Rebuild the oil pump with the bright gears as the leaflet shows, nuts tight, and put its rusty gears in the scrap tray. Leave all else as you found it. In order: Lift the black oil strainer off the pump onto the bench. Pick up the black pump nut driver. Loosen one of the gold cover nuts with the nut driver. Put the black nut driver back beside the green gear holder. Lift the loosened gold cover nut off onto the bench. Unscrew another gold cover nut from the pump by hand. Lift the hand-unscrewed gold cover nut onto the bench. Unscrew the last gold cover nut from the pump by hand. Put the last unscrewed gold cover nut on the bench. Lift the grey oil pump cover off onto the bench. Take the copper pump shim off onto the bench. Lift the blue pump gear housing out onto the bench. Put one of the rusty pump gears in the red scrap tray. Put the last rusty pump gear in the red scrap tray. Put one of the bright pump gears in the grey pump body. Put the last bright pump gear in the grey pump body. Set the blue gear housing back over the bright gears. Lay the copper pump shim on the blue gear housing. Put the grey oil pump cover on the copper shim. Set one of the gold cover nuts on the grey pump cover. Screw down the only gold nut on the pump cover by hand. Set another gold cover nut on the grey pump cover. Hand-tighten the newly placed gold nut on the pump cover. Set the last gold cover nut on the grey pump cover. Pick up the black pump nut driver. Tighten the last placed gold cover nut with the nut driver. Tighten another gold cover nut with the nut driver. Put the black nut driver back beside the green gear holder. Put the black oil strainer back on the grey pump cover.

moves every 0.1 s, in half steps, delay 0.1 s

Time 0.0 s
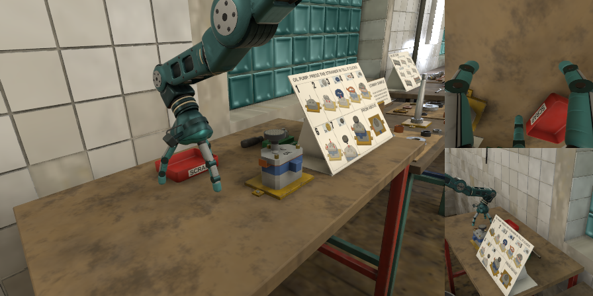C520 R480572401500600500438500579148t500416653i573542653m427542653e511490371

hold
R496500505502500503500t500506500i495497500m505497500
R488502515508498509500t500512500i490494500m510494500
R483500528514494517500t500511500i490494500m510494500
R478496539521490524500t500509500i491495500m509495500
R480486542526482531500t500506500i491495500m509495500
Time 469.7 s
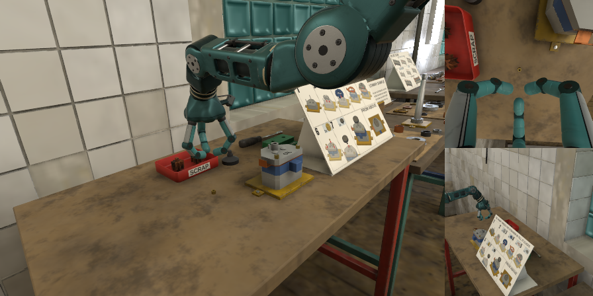C520 R488561404500600500529500404022t500480636i517510636m483510636e538504338

R500526500e502526499
R500542500e502540499
R500552500e500546500
R500556500e500546500
R500548500e500544500
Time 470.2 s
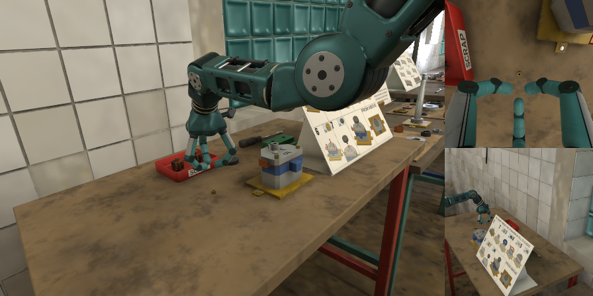C520 R488572404500600500529500404022t500480636i517510636m483510636e538513338

R500544500e500544500
R500542500e500544500
R500538500e500546500
R500526500e500540500
hold
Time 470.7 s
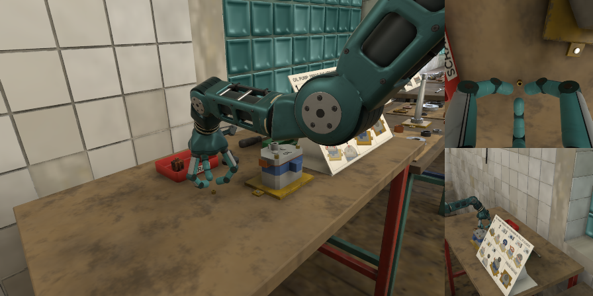C520 R488582404500600500529500404022t500480636i517510636m483510636e538524338

hold
hold
hold
hold
R498504501
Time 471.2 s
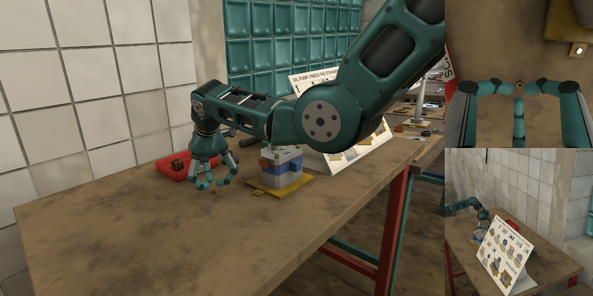C520 R488582404500600500529500404022t500480636i517510636m483510636e538525338

R498508501
R498508501
R500506500
hold
hold
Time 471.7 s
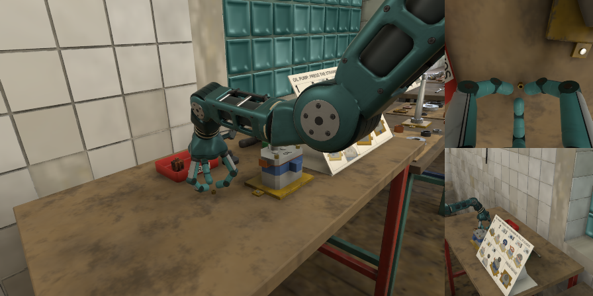C520 R488584404500600500529500404022t500480636i517510636m483510636e538524339

hold
R503506501500492500500
R506512501500486500500
R506518498500486500500
R503520498
R502520499500496500500
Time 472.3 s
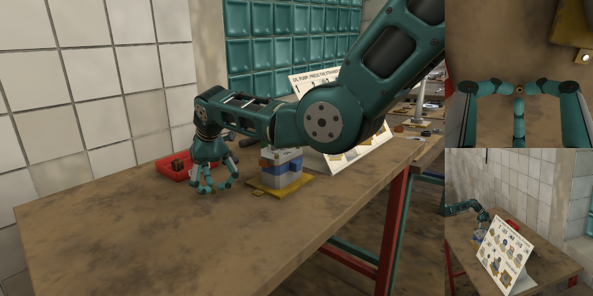C520 R489586404500600500536500407022t500480636i517510636m483510636e539525338

R500516500
hold
hold
Rt500503500i498499500m502499500
Rt500505500i496498500m504498500
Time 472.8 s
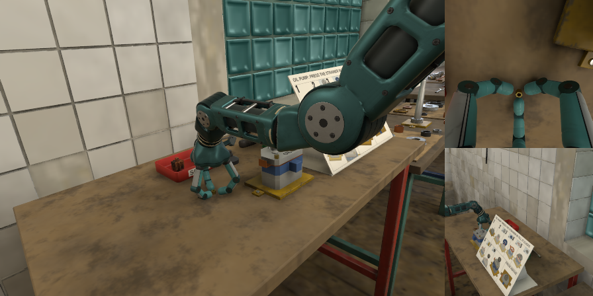C520 R489589404500600500537500407021t500481636i516509636m483510636e539525338

hold
Rt500504501i496498501m504498501
Rt500503501i496498501m504498501
Rt500504500i496498500m504498500
Rt500504500i496498500m504498500
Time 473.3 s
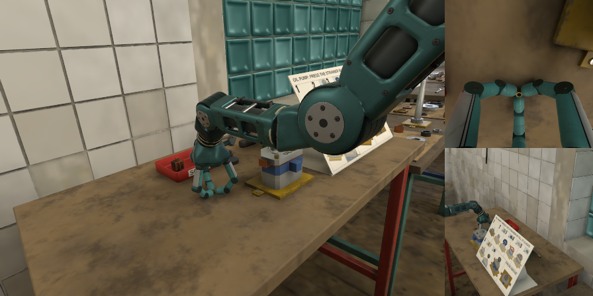C520 R489588404500600500537500407008t500488636i511506637m489506637e539525338

Rt500500499i498499499m502499499
Rt500503497i495497496m505497496
Rt500505495i491495493m509495493
Rt500507495i490494492m510495492
Rt500506496i491495493m509495493
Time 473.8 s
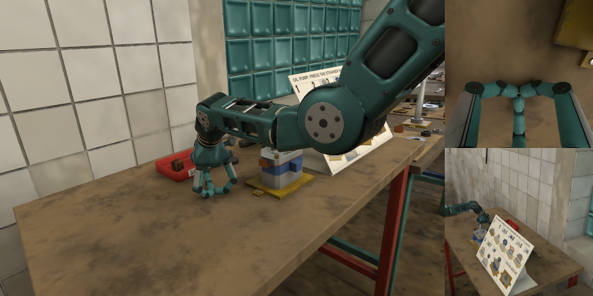C520 R489589404500600500537500407005t500489635i509505635m490506635e539525338

Ri491495494m509495494
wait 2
R501486502500504500500
R504468502500508500500
R514448507501518502500
R527440511500530500500
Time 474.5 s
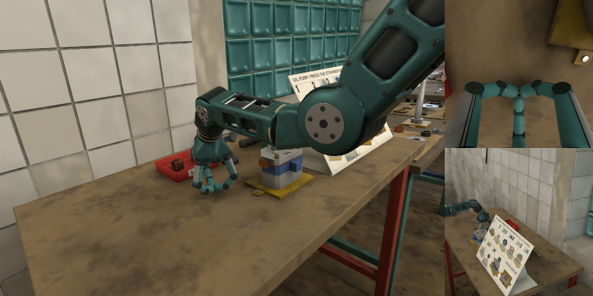C520 R490583404500600500531500405005t500489635i509505636m490506636e540526338

R537440516500546500500
R541446518500554500500
R542458520499558498500
R540466519499560498500
R536472517499560498500
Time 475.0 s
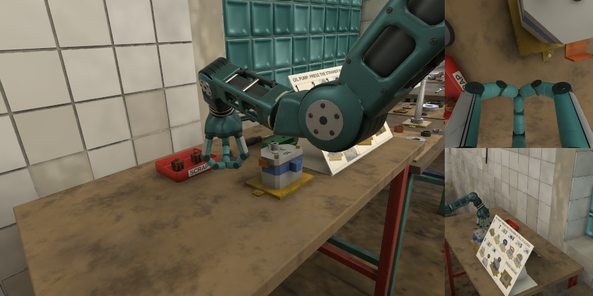C520 R500571409499600500486500401005t500489635i509505636m490506636e540524341

R535474515499558498500
R535474515499558498500
R537474516499560498500
R537476516499560498500
R538478517500558500500
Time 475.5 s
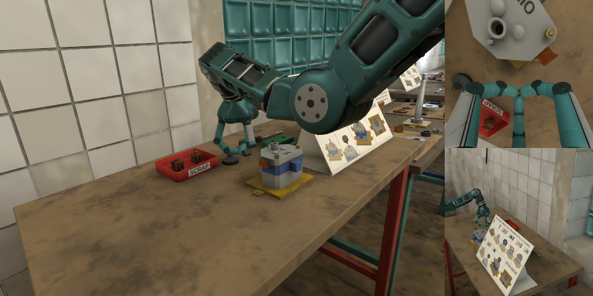C520 R510564412500600500438499422005t500489635i509505636m490506636e538519347

R542476520500558500500
R547474519499556498500
R551474521499552498500
R551480521499546498500
R548490521499538498500
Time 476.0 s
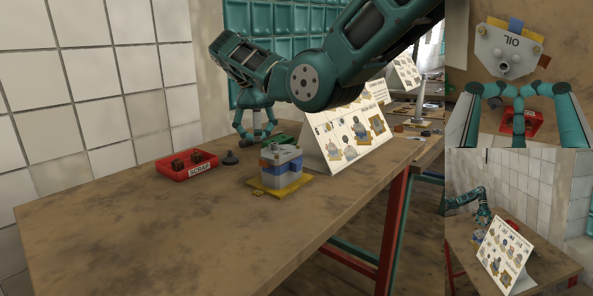C520 R522558417499600500409499459005t500489635i509505636m490506636e539514355

R541500518500528500500
R526512509500516500500
R512516504499508498500
R503512501
R500506500
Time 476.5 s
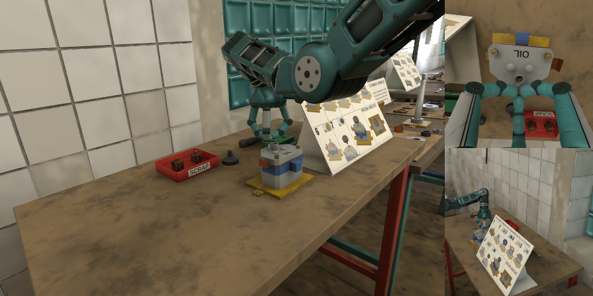C520 R528560420500600499404500473005t500489635i509505636m490506636e542512358

hold
R498502501
hold
hold
hold
R500506500501502502500
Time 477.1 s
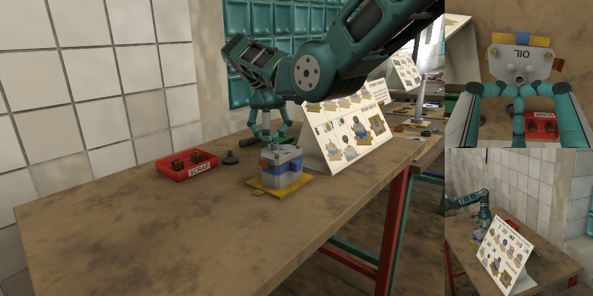C520 R527561420500600499404500473005t500489635i509505636m490506636e541512358

R500514500
R500518500
R500518500
R500516500
R500512500
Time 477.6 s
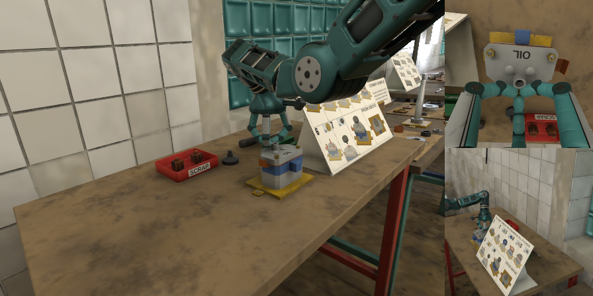C520 R527564420500600500404499474005t500489635i509505636m491505635e542512358

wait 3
Rt500503499i495497497m504497497
Rt500499500i499500500m501500500
Ri501500500m499500500
Rt500498500i501501500m498501500
Rt500498500i502501500
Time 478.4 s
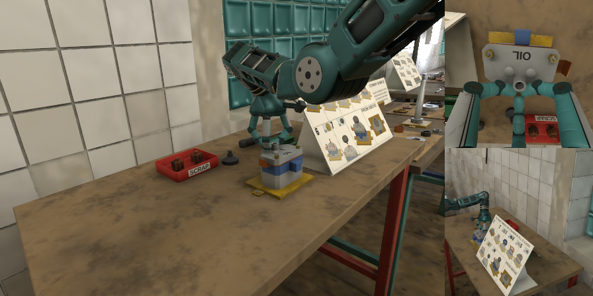C520 R527565420499600500404499474008t500487636i511506636m490506636e542513358

Rt500497500i502501500m497502500
Rt500492500i508505500m492504500
Rt500491500i511507500m491505501
Ri508505500m492504501
Rt500496500
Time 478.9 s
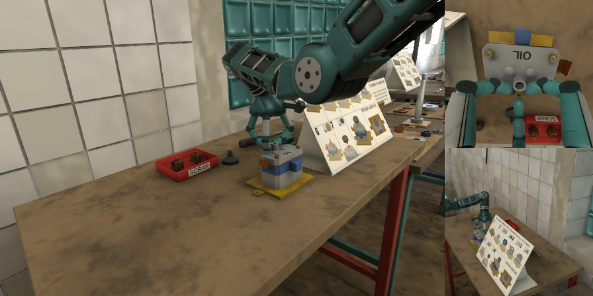C520 R527565420499600500404499474029t500477636i520512636m481511636e542512358

hold
hold
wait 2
R500494500
R500486500
R500476500
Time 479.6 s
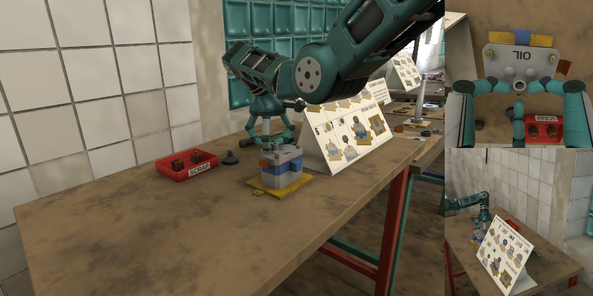C520 R527564420499600500404499474032t500475636i521512636m479512637e542512358

R500472500
R500472500
R500478500
R500484500
R500490500
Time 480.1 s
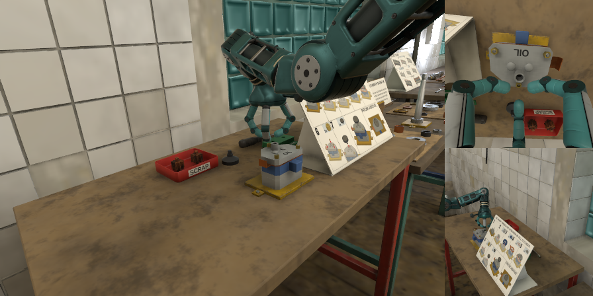C520 R527558420499600500404499474032t500475636i521512636m479512637e541512358

R500494500
hold
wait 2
Rt500498503i502501503m498501502
Rt500486512i512507512m487508511
Rt500469517i531518518m468518518
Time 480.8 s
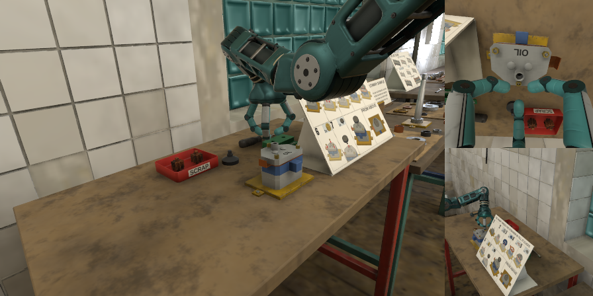C520 R527557420499600500404499474040t500472641i525514641m476514640e541512358

Rt500452513i544525513m455526513
Rt500459505i539523504m461523504
Rt500471499
hold
hold
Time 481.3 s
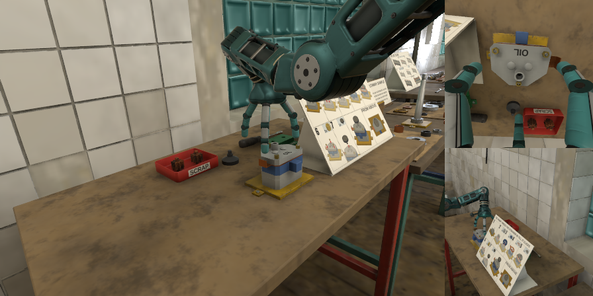C520 R527557420499600500404499474148t500417653i572542653m428542653e541512358

hold
R497496499500498500500t500510500i495497500m505497500
R495490496t500513500i490494500m510494500
R491488494500496500500t500511500i490494500m510494500
R488490489502494499500t500507499i491495499m510494499
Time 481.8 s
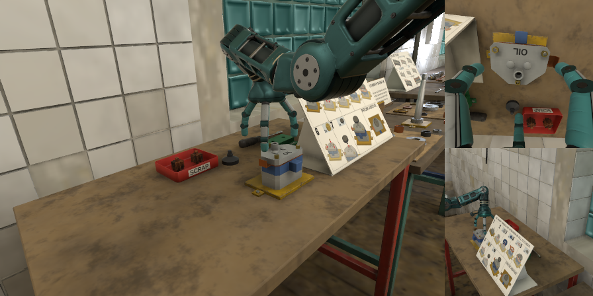C520 R527556420499600500404499472129t500428653i563537653m437537653e541512358

R485492486502490499500t500505500i491495500m510494500
R480492482502486499500t500504500i490494500m510494500
R477492480502484499500t500505500i490494500m511494500
R472492476503482501500t500507500i490494500m510494500
R468494474501482502500t500508500i490494500m510494500
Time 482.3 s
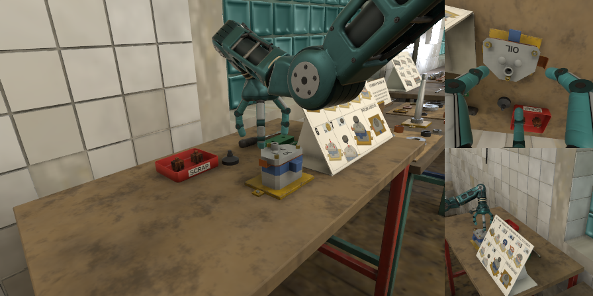C520 R521554415500600502408501461101t500436653i549528653m452528652e539515353

R465494470498480501500t500509500i490494500m511494500
R465496470497480502500t500508500i490494500m509495500
R466496472497480502500t500509500i496497500m504497500
R469496475497482502500t500508500i496498500m503498500
R472498476498486501500t500511500
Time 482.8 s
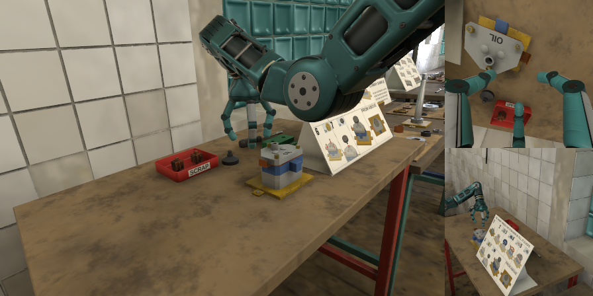C520 R512553408498600500416499446076t500450653i538522653m462522652e536517349

R475498478500490500500t500502499i494497499m506497499
R477500480502492499500t500501500i499499500m501500500
R479500483500492500500t500501500i499499500m501500500
R480502485499492498500t500508499i494497499m505497499
R484504487499494498500t500502500i501501500m498501500
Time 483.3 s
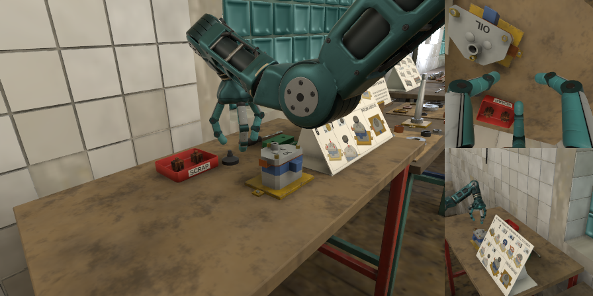C520 R507553403499600500421499439065t500456652i534520652m466520652e534518346

R486504490t500501500
R490506492502498499500
R493506493
R497506495500498500500
R498504497
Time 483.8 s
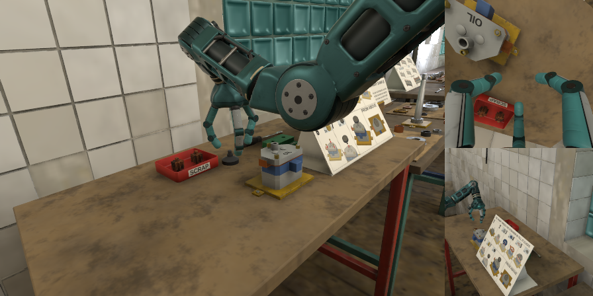C520 R504554401500600500422500437068t500457652i536521652m463521652e533518344

R499504498
hold
hold
hold
B503500500
B511500500
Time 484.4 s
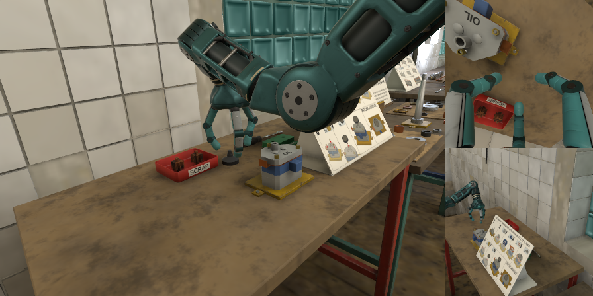C520 R504554401500600500422500437068t500457652i536521652m463521652e533519344

B524500500
B537500500
B548500500
B557500500
B564500500
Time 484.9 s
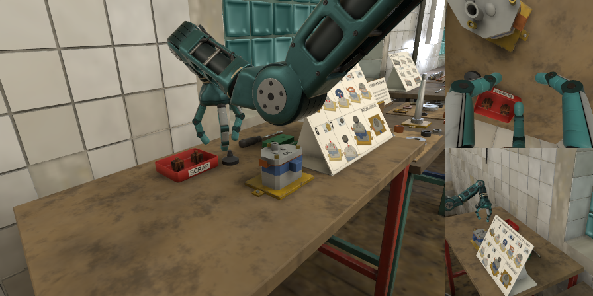C520 R493554417500600500422500437068t500457652i536521652m463521652e522519360

B568500500
B569500500
B567500500
B563500500
B557500500
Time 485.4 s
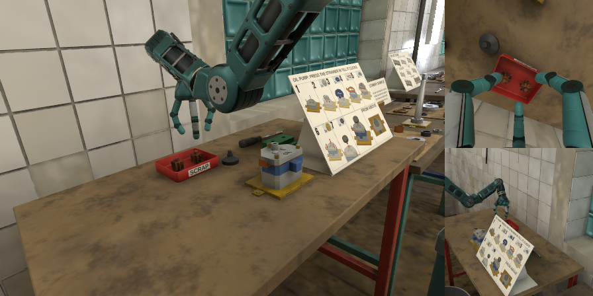C520 R473555445500600500422500437068t500457652i536521652m463521652e502519388

B549500500
B538500500
B525500500
B512500500
hold
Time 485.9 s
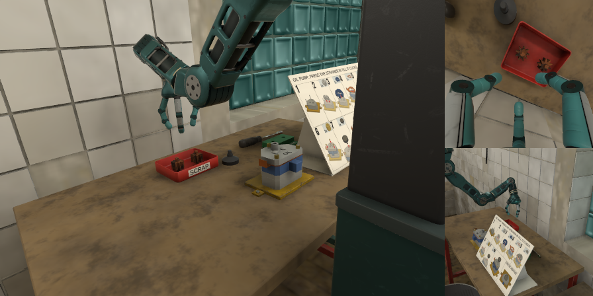C520 R463555460500600500422500437068t500457652i536521652m463521652e493518402

hold
hold
hold
hold
hold
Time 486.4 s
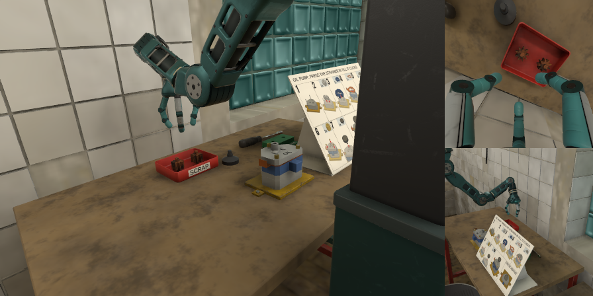C520 R464555459500600500422500437068t500457652i536521652m463521652e493519402

hold
hold
R513502505500504500500
R526508514500508500500
R546512525500512500500
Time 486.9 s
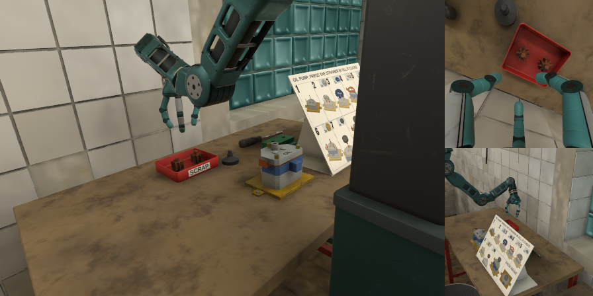C520 R466555460500600500421500439068t500457652i536521652m463521652e494519403

R560516532500516500500
R576518538500520500500
R587520543500522500500
R592522546500524500500
R595524547500526500500
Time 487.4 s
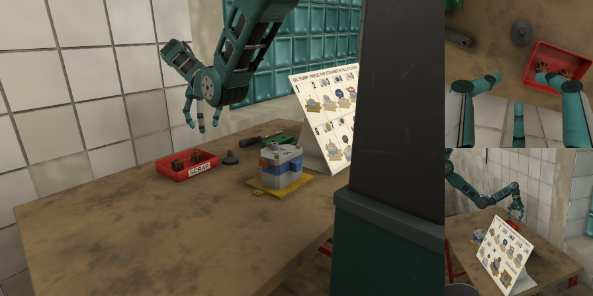C520 R486560470499600500411499454068t500457652i536521652m463521652e503520408

R596524549502526499500
R596524549502524499500
R592526546502524499500
R588526544500524500500
R577524539500520500500
